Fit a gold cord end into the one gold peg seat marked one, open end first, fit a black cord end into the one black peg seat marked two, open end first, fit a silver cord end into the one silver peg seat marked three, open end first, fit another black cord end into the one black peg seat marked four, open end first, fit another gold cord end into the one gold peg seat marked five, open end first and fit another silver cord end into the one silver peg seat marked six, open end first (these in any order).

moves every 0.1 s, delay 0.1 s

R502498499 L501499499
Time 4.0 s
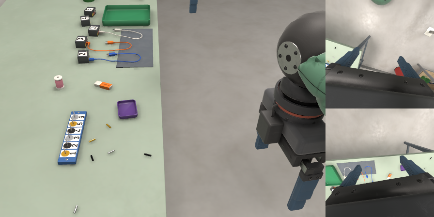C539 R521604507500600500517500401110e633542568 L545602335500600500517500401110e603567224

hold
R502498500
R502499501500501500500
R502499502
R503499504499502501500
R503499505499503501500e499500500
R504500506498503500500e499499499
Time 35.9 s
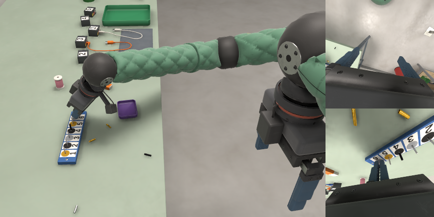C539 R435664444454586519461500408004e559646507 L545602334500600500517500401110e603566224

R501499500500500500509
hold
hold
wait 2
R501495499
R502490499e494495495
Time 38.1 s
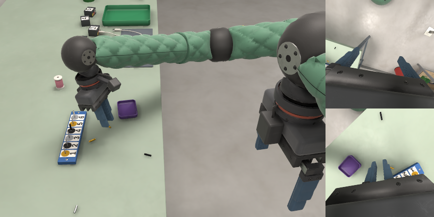C539 R464656425525597493465502406018e551634500 L545602334500600500517500401110e603566224

R528499483493500482500e493487495
R528499483493500481500e493489493
R528499483493500481500e494492492
R528500482493500481500e495494492
R527501483493500482500e495497491
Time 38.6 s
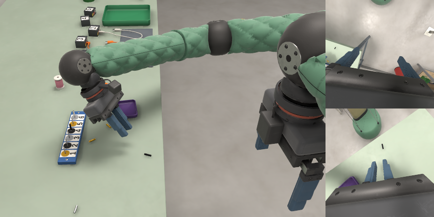C539 R478657416554582482466502406018e549628501 L545602334500600500517500401110e603566224

R525504484493500482500e496502489
R523508486493500482500e497507487
R518514489493500483500e497509486
R513514492494500486500e496507486
R508511496496500491500e496505487
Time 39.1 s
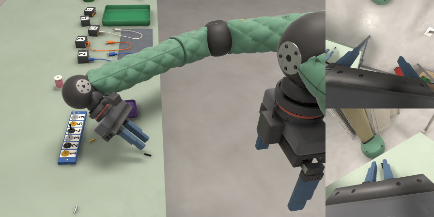C539 R490661408577558474467501406018e549629500 L545602334500600500517500401110e603566224

R505506498498500496500e497504489
hold
hold
R501499500500500500500
hold
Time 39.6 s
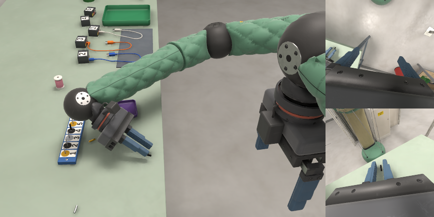C539 R492665407582550472467500406018e549630499 L545602334500600500517500401110e603566224

hold
hold
R501502500e495499490
R501505500e495496491
R501506500e495496491
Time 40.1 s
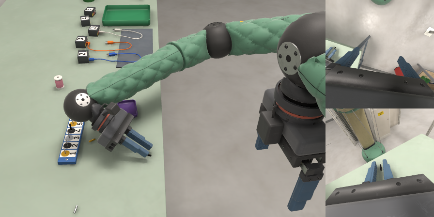C539 R492666407582550472467500405018e549629499 L545602334500600500517500401110e603566224

R501504500e495496491
R501502500
R501500500
hold
R501499500500500500482
hold
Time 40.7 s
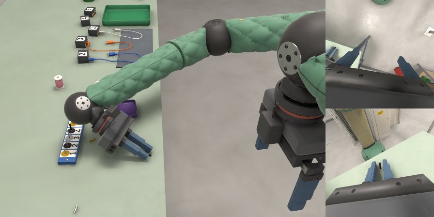C539 R491668407582550472467500406018e548627499 L545602334500600500517500401110e603566224

hold
hold
hold
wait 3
R501495500500500501500
R500489500500500503500
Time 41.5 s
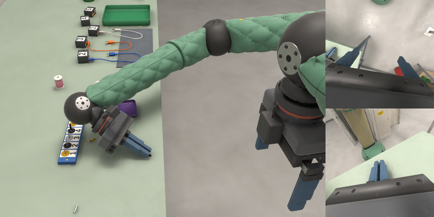C539 R491668407582550472467500405004e548627499 L545602334500600500517500401110e603567224

R497479500500500508500e492478498
R492473501501499513500e492467501
R487475502501499517500e493470500
R483485502501499519500
R478491502501498520500
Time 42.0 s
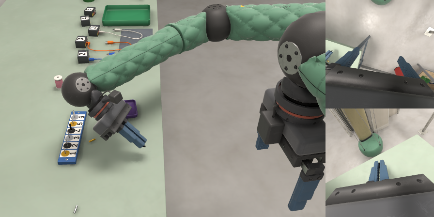C539 R487659408571565473469495405004e547616502 L545602334500600500517500401110e603566224

R475495503502498520500
R475497503502498520500
R475497503502497520500
R476497503502497520500
R474497504502497520500e496489495
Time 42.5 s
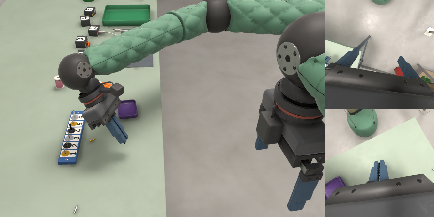C539 R474657409545587478477488403004e546609504 L545602334500600500517500401110e603566224

R474497504502498520500
R474498503503497520500
R475497503503497520500e498502495
R474497503503497520500
R474498504504497519500
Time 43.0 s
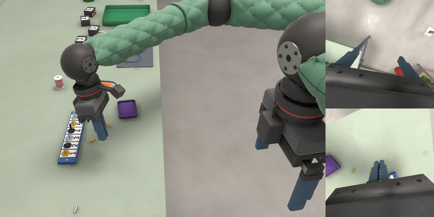C539 R460656411513598484486486402004e546604505 L545602334500600500517500401110e603566224

R474498503504497520500
R474498503504497520500
R474497503504497520500
R475497503505497519500
R475498503505497519500e497500494
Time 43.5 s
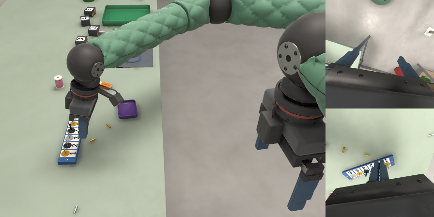C539 R446656413480598491496491401004e547603507 L545602334500600500517500401110e603566224

R479500503505497519500e499500498
R484500502505497519500
R489503502504498515500
R493503501503499510500
R497503501
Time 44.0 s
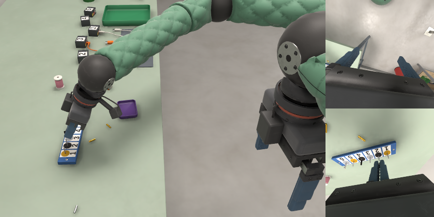C539 R436657414453588498502499400004e548602509 L545602334500600500517500401110e603567224

R500501500501500502500
R502499500500500501500
hold
R501498500
hold
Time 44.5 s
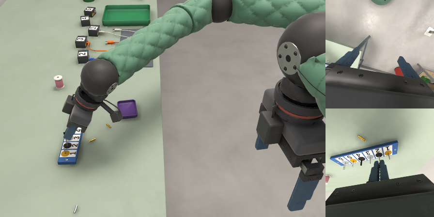C539 R436658414450586499502500400004e548603510 L545602334500600500517500401110e603567225

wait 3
R502499500
R502500500
hold
R501500499
R501501499
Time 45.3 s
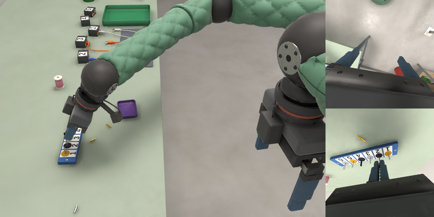C539 R436659414450586499502500400004e548603510 L545602334500600500517500401110e603567225

R501502500
R501501500
R501502500
R501503500
R501504500
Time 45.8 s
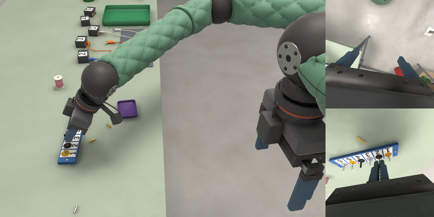C539 R436660414450586499503500400004e548604509 L545602334500600500517500401110e603567225

R502504500
R502504500
R501504500
R501504499
R501503499
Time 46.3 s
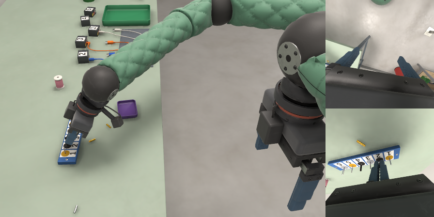C539 R436663414450586499502500400004e549605509 L545602334500600500517500401110e603567225

R501501500
hold
hold
R501500500500500499510
R501500500500500499509
R501500500500500500500
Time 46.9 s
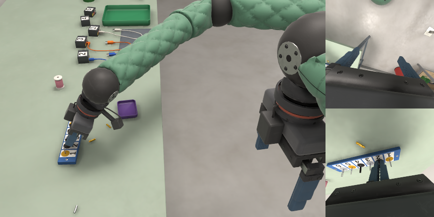C539 R436664414450587499503500400006e549606509 L545602334500600500517500401110e603567225

hold
hold
hold
hold
hold
R501498500
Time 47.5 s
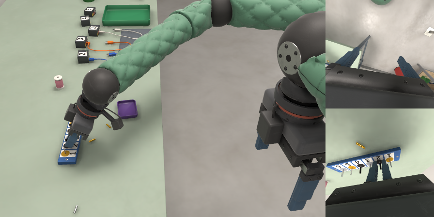C539 R436665414450587499503500400013e549606509 L545602334500600500517500401110e603567225

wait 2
R501494500
R501490500e496495493
R502483500502499497500e494493489
R504479501503498494505e492491486
R505482501506496490500
R506488503508495487500
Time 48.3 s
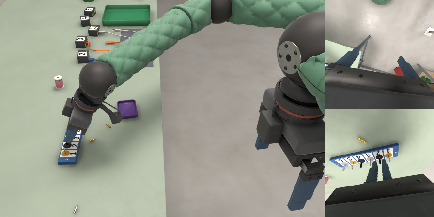C539 R436659414454589500504502400013e548602508 L545602334500600500517500401110e603566224

R508493503508493484500
R510497504508493484500
R510499505507494484500
R511500505507494484500
R511500505507493483500
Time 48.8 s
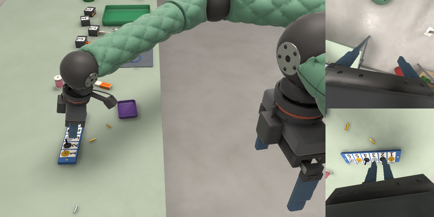C539 R440656416477597508517512402018e544598501 L545602334500600500517500401110e603566224

R511500505507493483500e488498469
R510499504506493483500e488499467
R510498505505494483500e490501469
R511499505505494483500e490502468
R511501506505493483500
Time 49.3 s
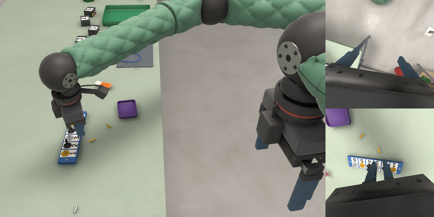C539 R445657419509598519534514407018e539596489 L545602334500600500517500401110e603567224

R509499505504493483500
R509501505504494482500
R510507505504494482500e491505459
R509510504503494483500e490501456
R506512503502495485500e492502455
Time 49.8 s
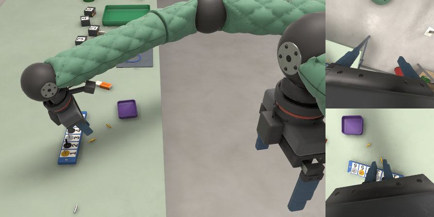C539 R450660422536589528549507413018e536596476 L545602334500600500517500401110e603566224

R506514502502495486500e492508453
R504511501501497490500e495509460
R502506501e495507470
R501500502500500499500
hold
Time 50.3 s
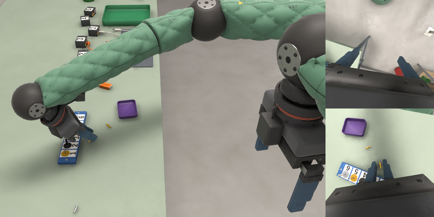C539 R451665422550581531554500416018e534595466 L545602334500600500517500401110e603566225

R502499501
hold
hold
hold
R502499501
R502499502
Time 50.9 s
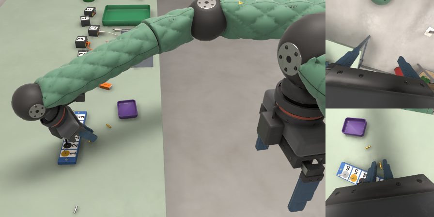C539 R451665422550581531554500416018e534595466 L545602334500600500517500401110e604566224

hold
hold
hold
R502502500
R502506501
R502507501
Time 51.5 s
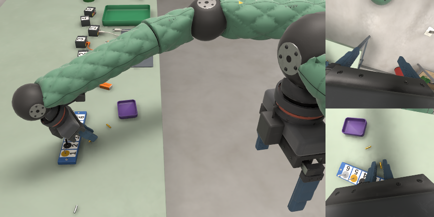C539 R451666423550581531554500416018e534596466 L545602334500600500517500401110e603566224

R501505501
hold
R502500501
R502500501500499500482
hold
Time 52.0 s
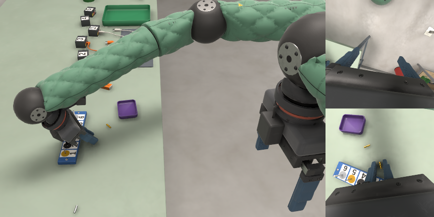C539 R451668423550581531554500416018e534597466 L545602334500600500517500401110e603566224

R502500501500500500500
hold
R502500500
hold
hold
hold
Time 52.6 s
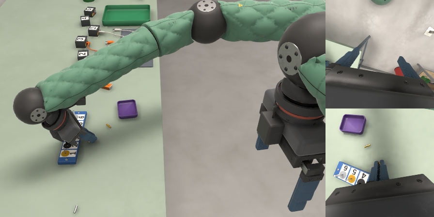C539 R451668423550581532554500416004e534597465 L545602334500600500517500401110e603566224

R502496500500500501500
R502490500500500503500
R501480500499502508500
R500474498498503513500
R498475497497504517500e503483517 Le496505502
R497483495497504519500
